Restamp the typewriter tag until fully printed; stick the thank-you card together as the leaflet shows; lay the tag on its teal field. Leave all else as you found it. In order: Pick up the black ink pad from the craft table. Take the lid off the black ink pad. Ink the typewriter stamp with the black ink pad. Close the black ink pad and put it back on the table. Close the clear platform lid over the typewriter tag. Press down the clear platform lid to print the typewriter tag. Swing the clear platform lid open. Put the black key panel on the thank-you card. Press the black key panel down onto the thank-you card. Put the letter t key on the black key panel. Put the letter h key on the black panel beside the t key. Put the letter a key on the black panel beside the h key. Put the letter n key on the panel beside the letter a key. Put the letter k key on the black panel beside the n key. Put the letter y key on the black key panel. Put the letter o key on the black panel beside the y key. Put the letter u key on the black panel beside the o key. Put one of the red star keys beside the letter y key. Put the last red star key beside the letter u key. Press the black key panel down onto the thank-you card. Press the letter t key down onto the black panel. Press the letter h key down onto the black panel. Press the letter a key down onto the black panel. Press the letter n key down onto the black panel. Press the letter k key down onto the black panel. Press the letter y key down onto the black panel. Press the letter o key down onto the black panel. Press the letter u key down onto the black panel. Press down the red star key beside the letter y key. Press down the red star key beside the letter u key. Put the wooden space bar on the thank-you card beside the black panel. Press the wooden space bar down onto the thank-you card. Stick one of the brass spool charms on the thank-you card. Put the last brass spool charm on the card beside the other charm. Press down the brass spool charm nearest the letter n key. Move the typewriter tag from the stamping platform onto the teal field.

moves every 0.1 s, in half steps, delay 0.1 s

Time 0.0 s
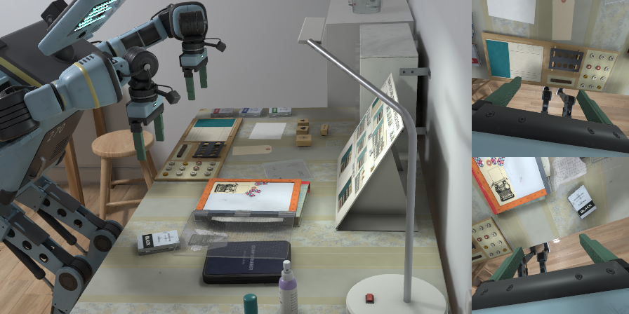C523 R437655625501600500472500404110e368617596 L461657739500600499473499404110e442615814

hold
R500494500e504508499 L500494500e504508499
R500482500e509518496 L500482500e509518496
R500468500e513516498 L500466500501500498500e510514493
R499454502e514506502 L500454500e510504488
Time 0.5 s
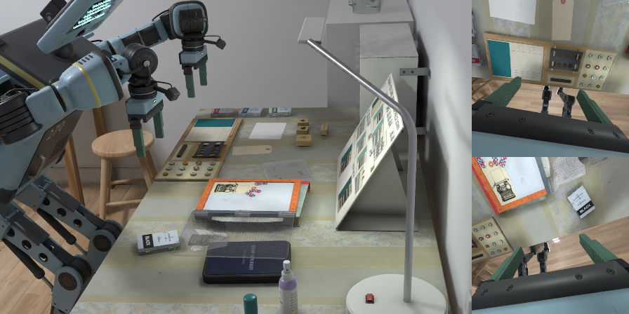C523 R437652625501600500472500404110e369619596 L461654739500600499472499404110e443617813

R499444502e517498505 L500446500e506496485
R500450500e513490506 L500450500e504490487
R501458498500500500500e508486507 L500456500e503484490
R500458500e508482507 L500458500e501482490
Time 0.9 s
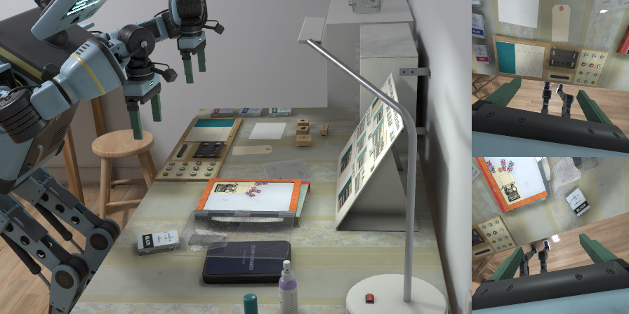C523 R437640625501600500472500404110e373618597 L461643739500600499472499404110e445616811

R500466500e505480506 L501466498e502484494
R500464500e501472504 L500464500e500484492
R502464501e501468504 L501464498e501488490
R500472500e499472504 L500474500e501496490
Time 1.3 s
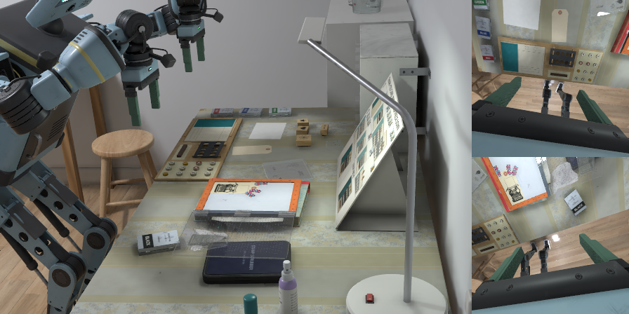C523 R437632625501600500472500404110e374613598 L461634739501600499472499404110e445612809

R500482500e498476501 L500482500e500494494
R502494501e496484501 Le498492499
R502502501 L500500500
hold
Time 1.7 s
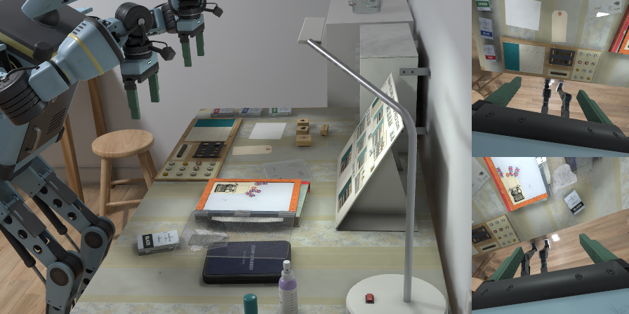C523 R437629625501600500472500404110e373608598 L461631739500600499472499404110e445611807

hold
hold
hold
B500499500
B501497500
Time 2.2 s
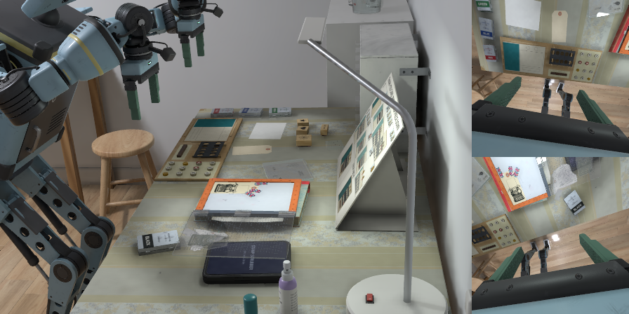C523 R437629625501600500472500404110e373608598 L461632739500600499472499404110e445611807

L501500498 B502494501
B503491501
B503489501
R499500498 B504487501
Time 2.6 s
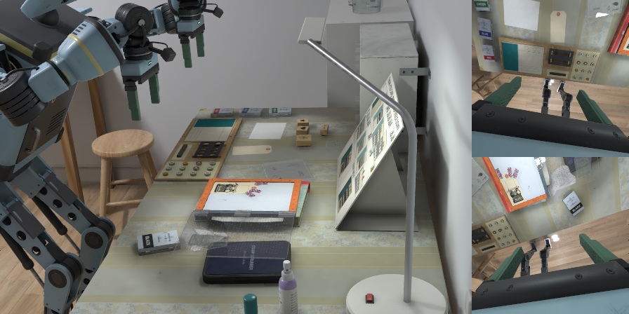C523 R438629623501600500472500404110e374608596 L461632737500600499473499404110e445611805

B504485502
B505482502
B506480502
B506478502
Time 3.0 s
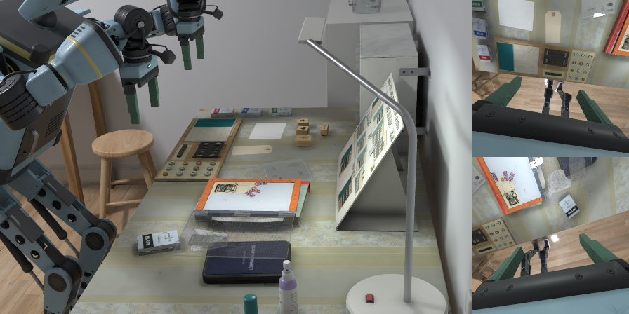C523 R438629617501600500473500404110e374608589 L461632731500600499473499404110e444611799

B507476502
B508474502
B508473503
B508471503
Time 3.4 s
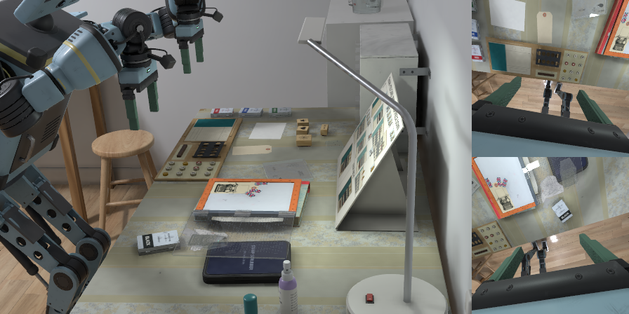C523 R439629606501600500473500404110e375608578 L461632720500600499474499404110e444611789

B509469503
B510467503
B510466503
B510465503
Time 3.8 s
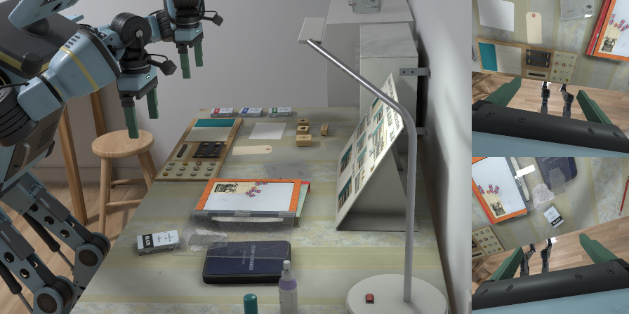C523 R440629593501600500474500403110e377608565 L462632708500600499475499403110e444611776

B510464504
B511463504
B511462504
B511462503
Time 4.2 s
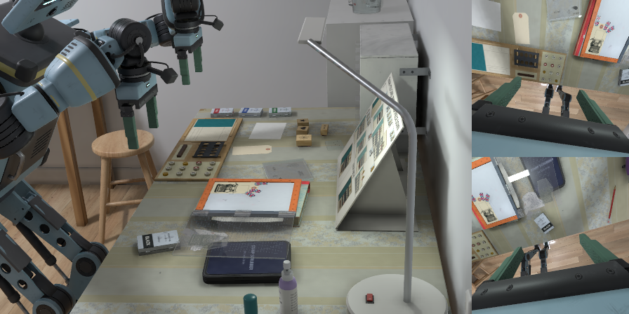C523 R442629578501600500475500403110e379608549 L462632693500600499476499403110e443611760

B511462504
B512461504
B512460504
B512460504
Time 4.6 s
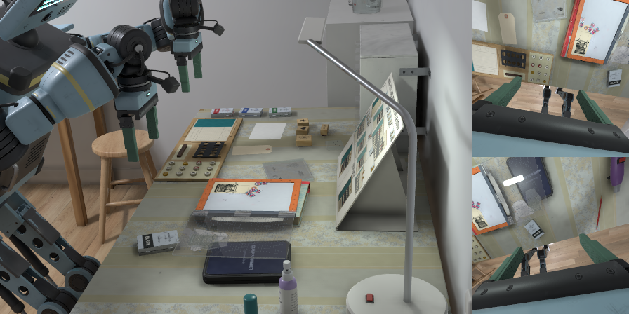C523 R444629562501600500476500403110e381608532 L463632676500600499477499403110e443611744

B512460504
B511461504
B511461503
B511461503
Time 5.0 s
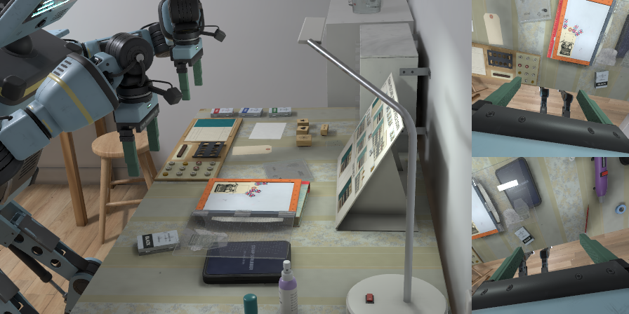C523 R446629544501600500477500403110e384608514 L464632659500600499478499402110e443611727

B511462504
B511463504
B511464504
B510465503
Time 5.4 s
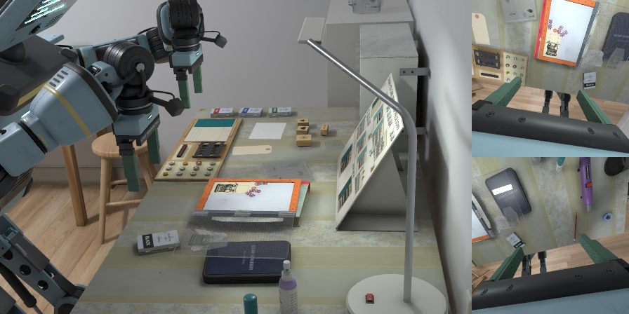C523 R448629528501600500479500402110e386608497 L464632643500600499479499402110e444611711

B510467503
B509468503
B509469503
B509471503
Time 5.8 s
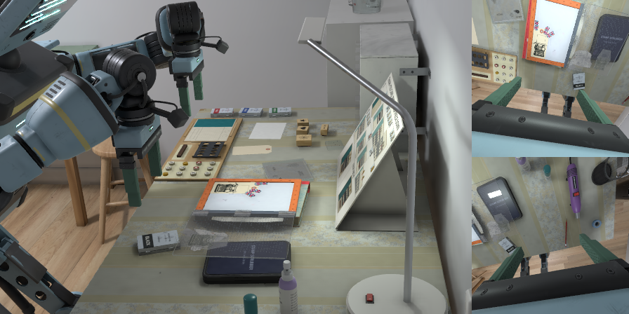C523 R451629514501600500479500402110e389608482 L466632629500600499480499402110e444611696

B508472503
B507474503
B507476502
B507479502
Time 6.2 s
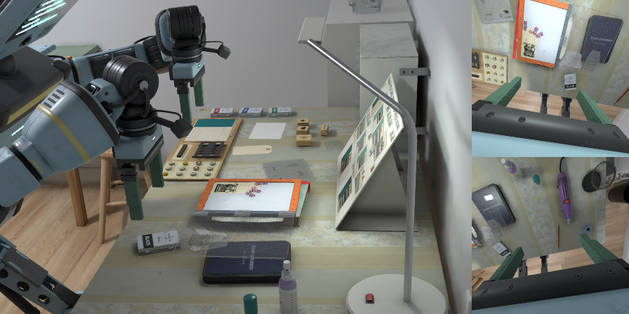C523 R453629502501600500480500402110e391608470 L467632617500600499481499402110e444611684

B506480502
B505482502
B504485501
B504487501
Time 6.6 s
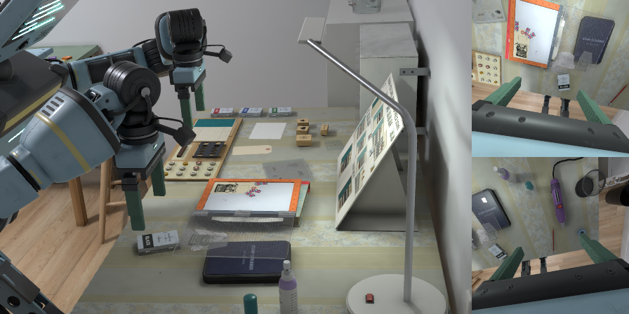C523 R454629493501600500481500402110e393608461 L468632609500600499482499402110e445611676

B503490501
B502492501
B502494501
hold
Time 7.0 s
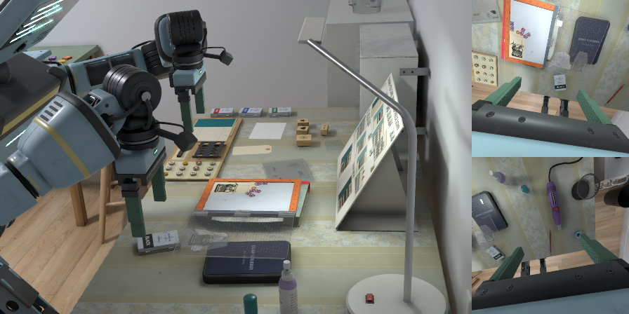C523 R455629489501600500481500402110e394608456 L468632604500600499482499402110e445611671

B500499500
hold
hold
hold
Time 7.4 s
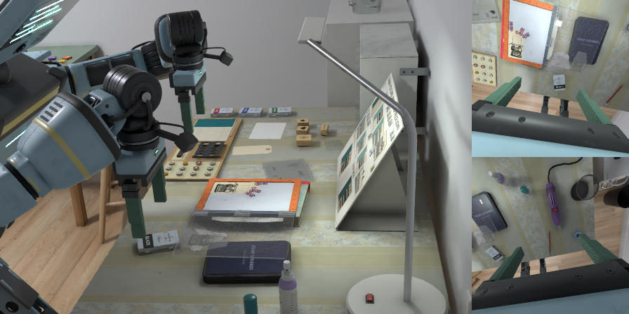C523 R455629488501600500481500402110e394608455 L468632604500600499482499402110e445611670

hold
hold
hold
L525540493491500502500e496504513
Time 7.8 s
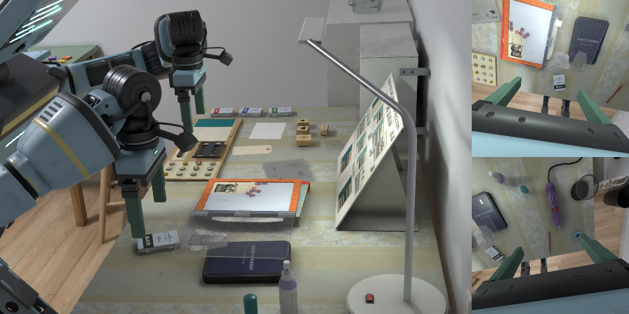C523 R455629488501600500481500402110e394608455 L468632604500600499482499402110e445611670

L550580485482500505500e493510523
L563596485477500506500e494530521
L558588486478498504500
L536556492
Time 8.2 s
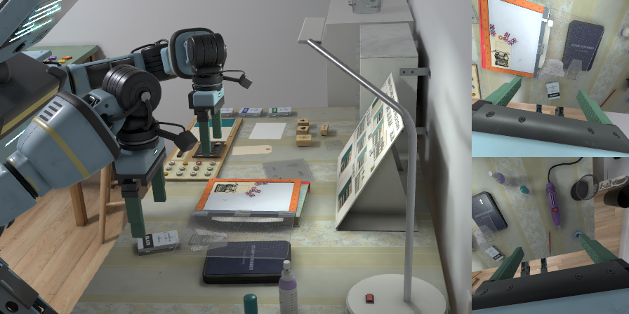C523 R455629488501600500481500402110e394608455 L478648601497599486482486403110e444614673

hold
L501500498
L500500500498500499500
hold
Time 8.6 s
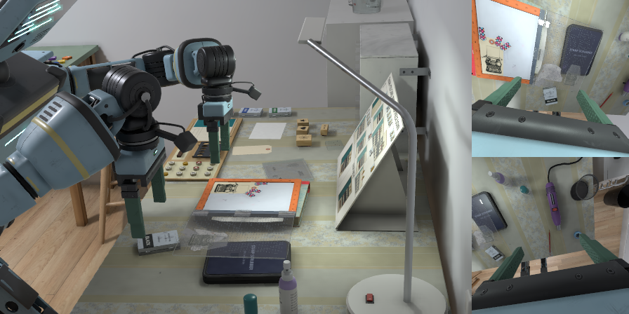C523 R455629488501600500481500402110e394608455 L481652600497599483483483403110e444618674

hold
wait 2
R502500501
R505504504501498498500
R511506505500496494500
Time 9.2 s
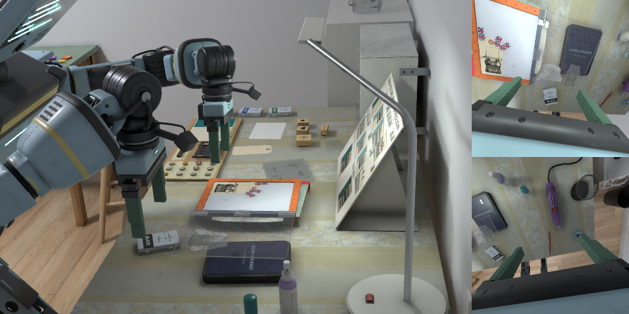C523 R455629488501600500482500402110e394608455 L481652600497598483483482403110e444618674

R516510509498492491500
R523512513499490489500
R529514515500488487500
R534516518499486483500
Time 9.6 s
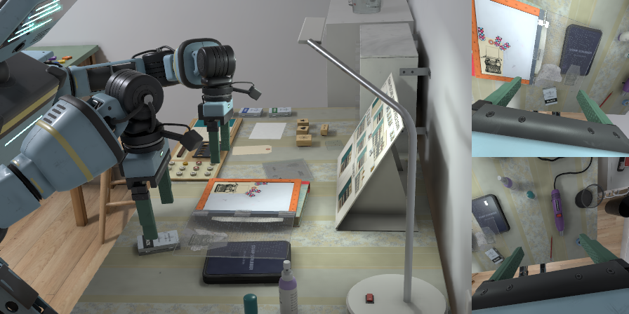C523 R460631491508600500488501401110e395609456 L481652600497598483483482403110e444618674

R539518522499482481500
R542518527498478477500e509524505
R547518531497476474500e512528508
R550518535496474472500
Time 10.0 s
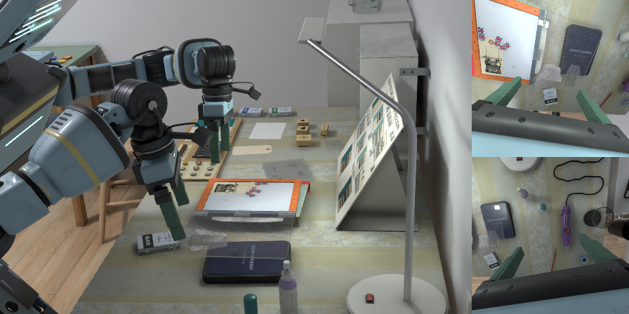C523 R468635496523597501503500400110e396612457 L481652600497598483483482403110e444618674

R555514541495470467500
R556514545496468465500
R556508552494464463500e512532510
R556504558491462460500e513536512
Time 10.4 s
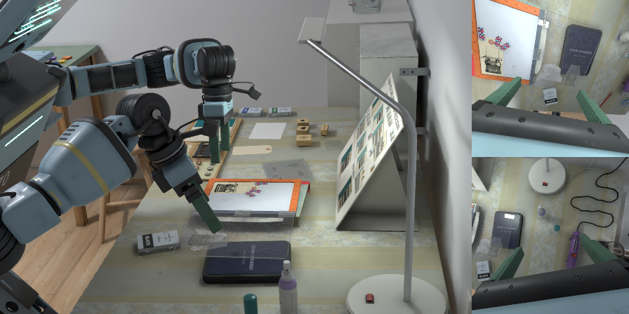C523 R481638505546589505525493403110e399618458 L481652600497598483483482403110e444618674

R554498564490460455500e509538511
R548488570489458453500e505540510
R542482579486456448500e507540512
R535474585483454443500e506542514
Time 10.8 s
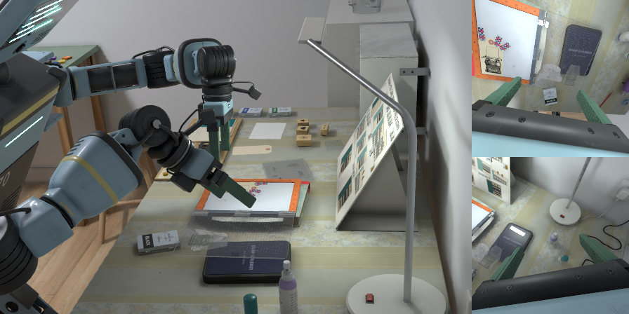C523 R492637520569570517548472417110e401626461 L481652600497598483483482403110e444618674

R526466591480452440500e506546516
R513458598475452434500e507544519
R500456600468454430500e506546521
R490454597461458428500e508542523
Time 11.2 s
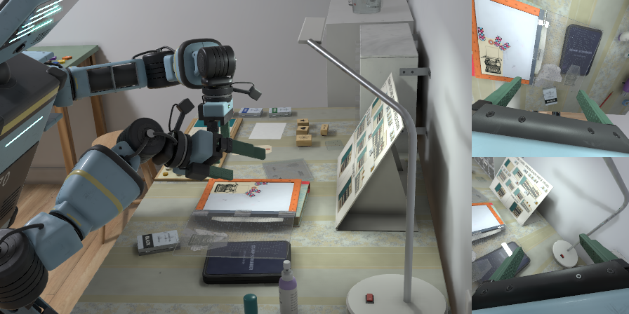C523 R496629540586538536552435444110e403635465 L481652600497598483483482403110e444619674

R481456592452464428500e511538528
R474460588449470427500e512534531
R468462589447476426500e514530531
R460464588445480425500e513528533
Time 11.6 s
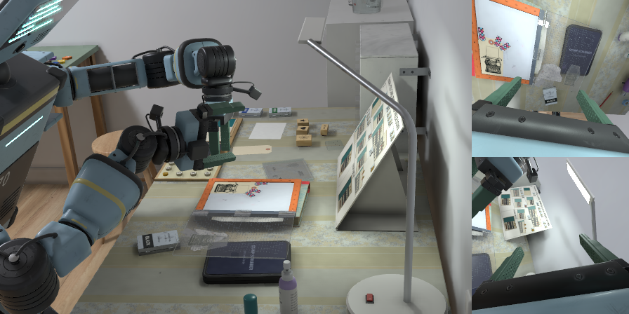C523 R492620561586506551515402486110e405643471 L481652600497598483483482403110e444618674

R449464589446482422500e513526535
R438466590446486420500e513526535
R428468589447488416500e512526537
R419466591451490413500e510526536
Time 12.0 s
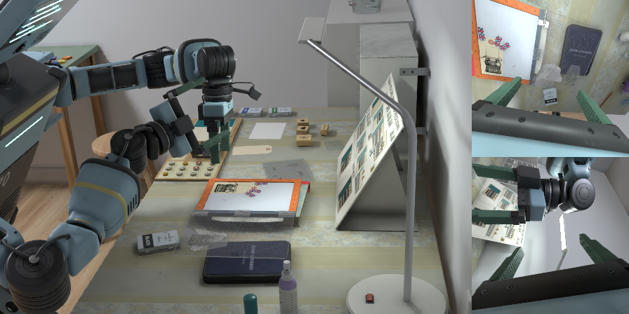C523 R480612580575481564456413525110e408648478 L481652600497598483483482403110e444619674

R409470592457490412500e512522539
R395470596463484414500e515514540
R382478605467472420500e520500539
R378490604470460433500e526480539
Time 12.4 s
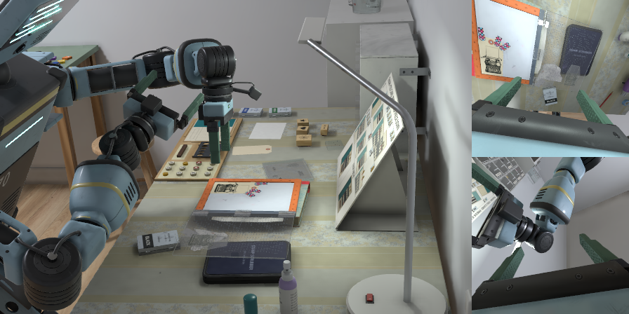C523 R458606601547462580412469537110e411652487 L481652600497598483483482403110e444619674

R387510594470452452500e530464534
R400532579467448470500e530454527
R413550564461450482500e528448525
R423562550455454489500e526446524
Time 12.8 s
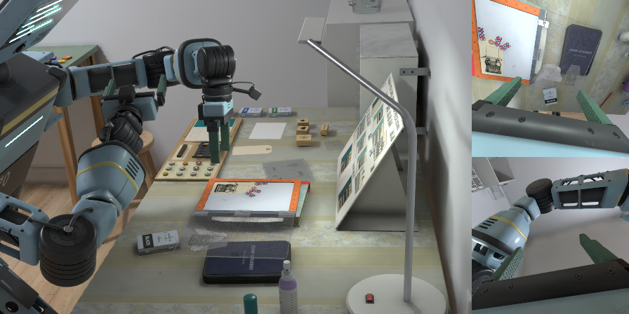C523 R434610621503475597400507505110e417646494 L481652600497598483483482403110e444619674

R437572536448460491500e524444524
R448580520446466491500e520442523
R460586507445472490500e517444522
R474588497443478489500e514446523
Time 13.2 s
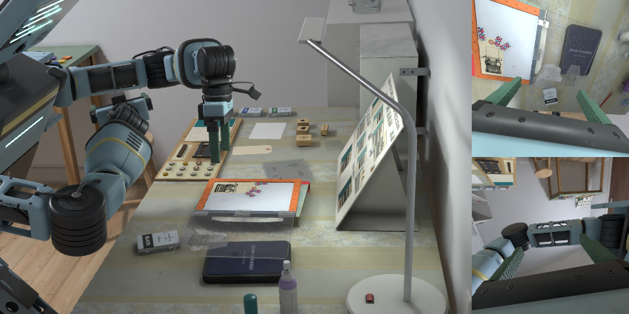C523 R421626628475513596404510473110e422634500 L481652600497598483483482403110e444619674

R486586485440482491500e513448527
R497582474440488491500e510446522
R506576464443494489500e508450523
R516568459445498488500e505454520
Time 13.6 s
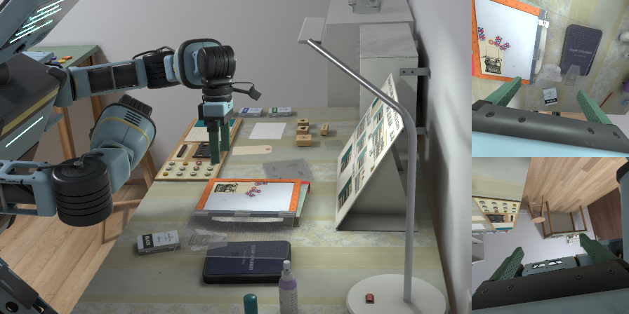C523 R419645624467554577408501460110e425623505 L481652600497598483483482403110e444619674

R524560455446500486500e504458522
R531552451448504487500e503460520
R532542449452508486500e501460519
R534530447454508485500e499458518
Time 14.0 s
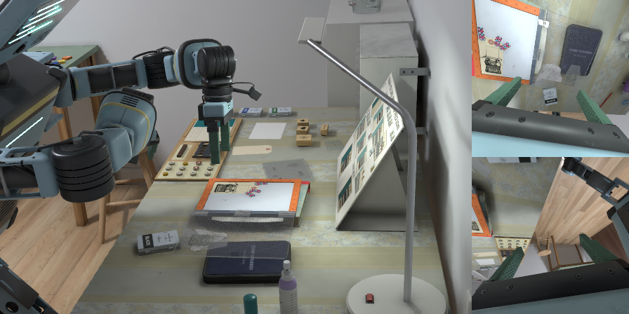C523 R424658613474583550408494462110e426614509 L481652600497598483483482403110e444619674

R535524450458510486500e499464518
R535518452462510487500e499470518
R532510455467510486500e498476514
R531504459470510487500e498476514
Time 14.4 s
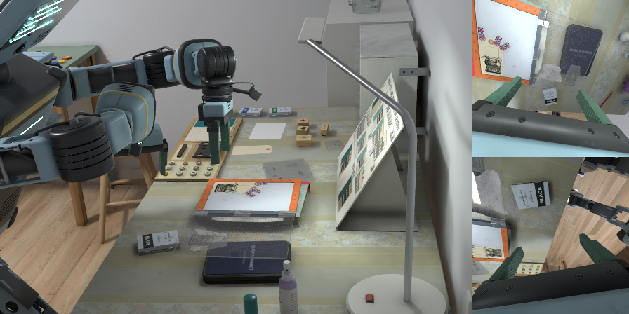C523 R432662602487596524404494471110e426607513 L481652600497598483483482403110e444619674

R528502462474510488500e497478510
R524500467478510489500e498484508
R520498475482508491500
R514498479485506494500
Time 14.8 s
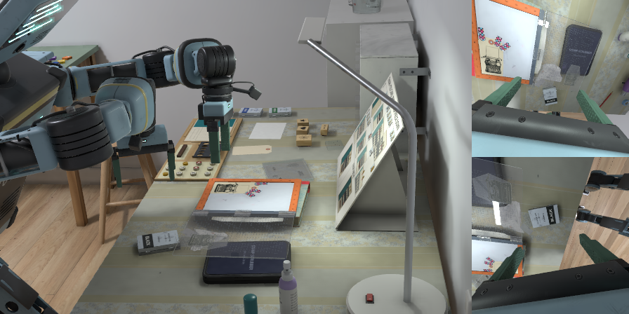C523 R438663595496600507402498480110e425602515 L481652600497598483483482403110e444618674

R511498484489504495500
R507500490493502496500
hold
hold
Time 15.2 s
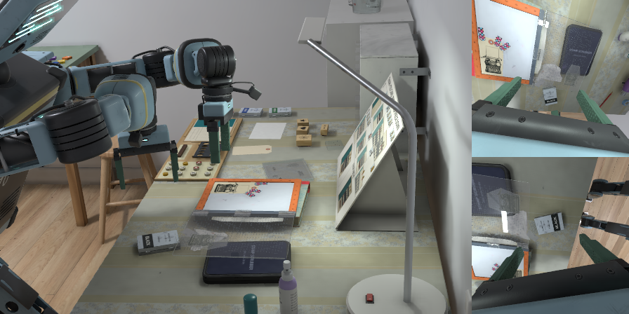C523 R440662591500600500402500482110e425600517 L481652600497598483483482403110e444618674

hold
R499520502500502500500
R499544502
R499568502
R500586500
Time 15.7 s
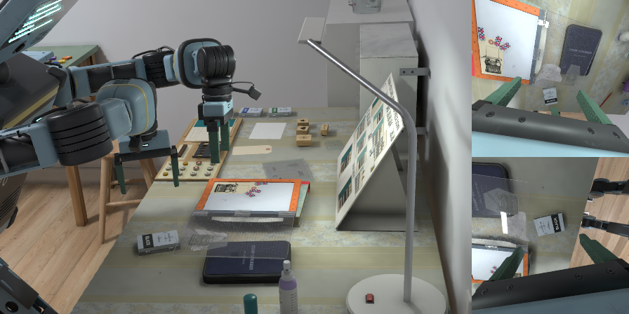C523 R440667592500600500401500483110e425602517 L481652600497598483483482403110e444618674

R500596500
R498594499
R498570499
R499544502
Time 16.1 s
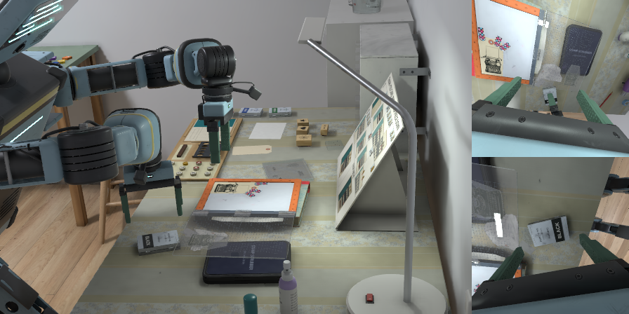C523 R440687592500600500401500483110e427613519 L481652600497598483483482403110e444618674

R500522500
R500508500
hold
hold
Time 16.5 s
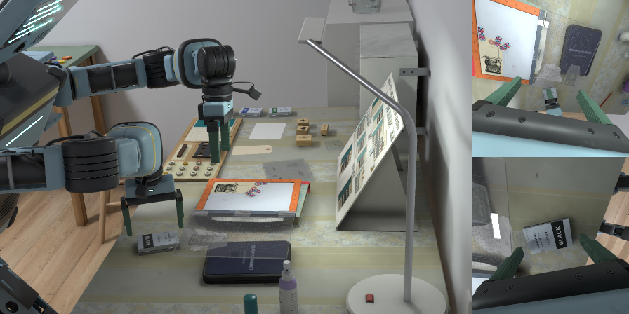C523 R440693592500600500401500483110e427617519 L481652600497598483483482403110e444618674

hold
R503510497
R506522495
R504526495
R501524498
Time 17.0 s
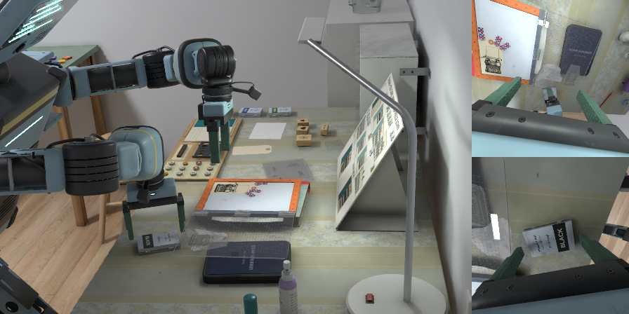C523 R440696591500600500401500483110e427618519 L481652600497598483483482403110e444618674

R500518500
R499514502
hold
hold
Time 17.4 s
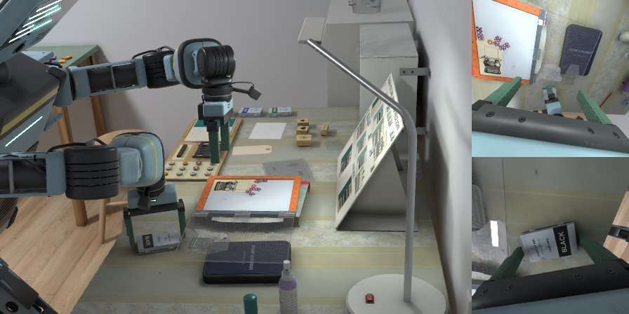C523 R440700591501600500401500483110e427621519 L481652600497598483483482403110e444618674

hold
hold
R500502500501500502500
R500502500501500502470
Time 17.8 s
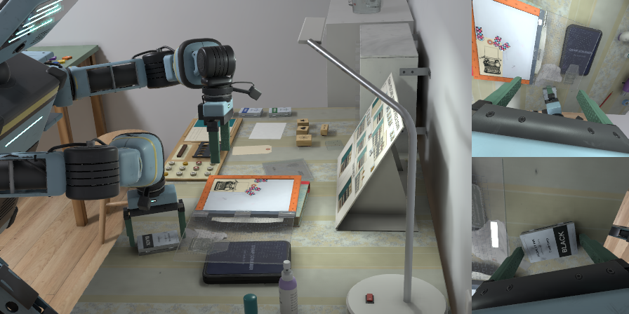C523 R440700591501600500401501483110e427621520 L481652600497598483483482403110e444618674

hold
hold
hold
hold
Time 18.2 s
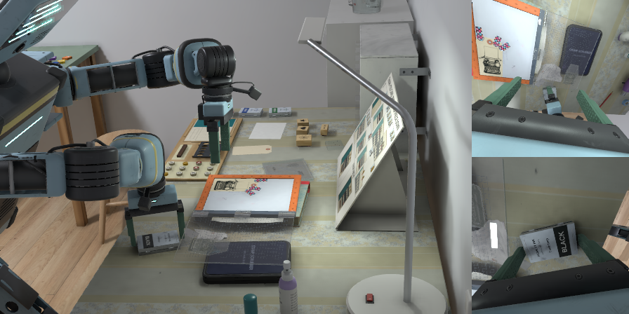C523 R440700591500600501401500483098e427621519 L481652600497598483483482403110e444618674

hold
R500488500
R500464500
R502432499500508500500
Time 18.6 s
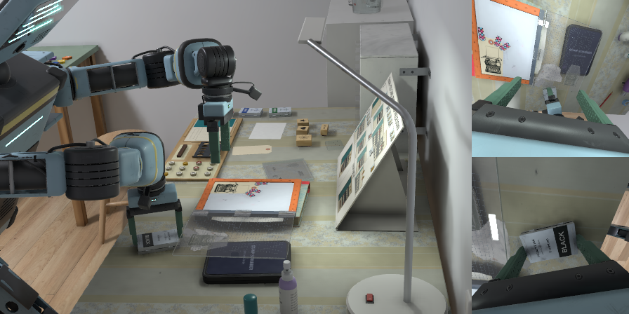C523 R440698591500600500401500483096e427621519 L481652600497598483483482403110e444619674

R502400501500520500500
R501392498500536500500
R501412496502558501500e494442486
R504432495504574501500
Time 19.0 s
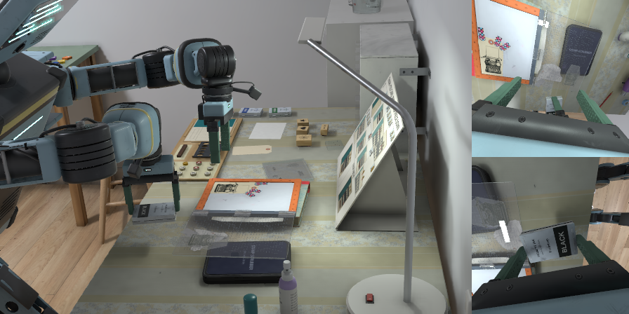C523 R441677591500600501400500505096e426610516 L481652600497598483483482403110e444618674

R506442493504580501500
R507446492506580502500
R507448490510580503500
R510450488517578505500
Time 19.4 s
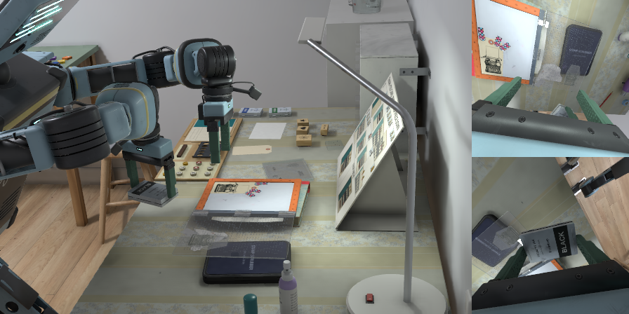C523 R442665589501600505420497561096e425601513 L481652600497598483483482403110e444619674

R512454489527576506500
R511458491533574508500e482488432 L499498498497504497500
R512458489536572513500e479492429 L496496493488510490500
R514458487537570515500 L495492490476516481500
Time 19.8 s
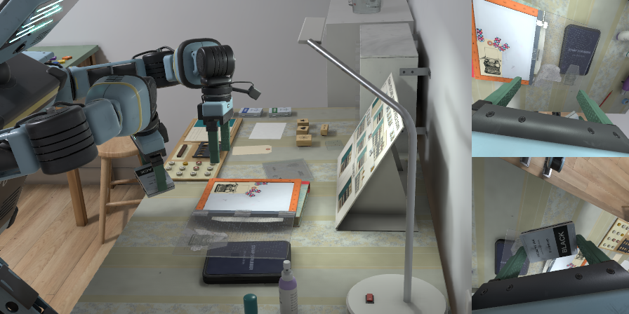C523 R444655587504597526467477591096e422597501 L481652600499598480480480404110e444619674

R514460487538568519500 L491488487465524471500
R515460486541564524500 L488484484456528466500
R515462486548560527500 L486480483454530466500
R515466484552554530500 L486478483454530464500
